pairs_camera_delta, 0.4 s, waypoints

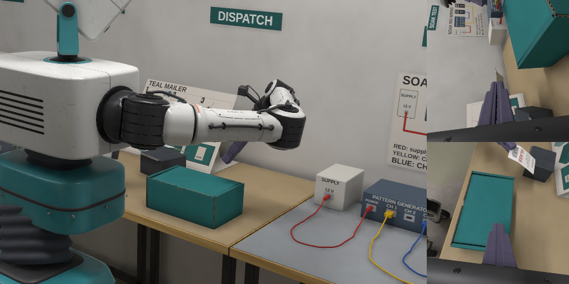R 41 47 1706, -51 67 54, 57 -21 80, 0. L -174 6 1858, 92 16 35, -20 98 9, 0. Base. Camera 1495, 5 -96 -28

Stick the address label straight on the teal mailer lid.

R: position x=+0 y=+0 z=+0 rotation rx=+0.0 ry=+0.1 rz=+0.0 grip=+4 | L: position x=+69 y=+44 z=-131 rotation rx=+0.7 ry=-5.6 rz=-1.2 grip=-1 | base forward=+0 left=+0 turn_left=+0.0
